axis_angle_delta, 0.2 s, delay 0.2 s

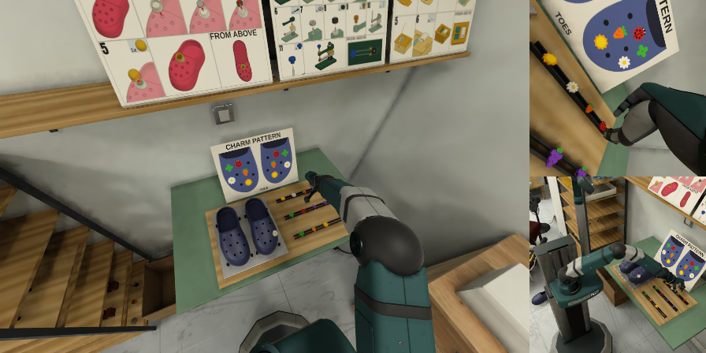R 372 655 917, 37 5 -93, 1 100 5, 17, tips 15 24 125, 15 69 126, 6 44 74. Base. Head 70 50. Camera -33 246 1618, 22 60 -77, 94 -34 0

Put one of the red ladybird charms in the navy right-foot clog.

position: 4.0 2.8 -0.8; rotation: -0.65 -0.68 0.34 3.0; gripper: 1.6; thumb: 0.0 -0.1 0.0; index: 0.0 0.0 0.0; middle: 0.0 0.0 -0.1
base: 0.0 0.0 0.0
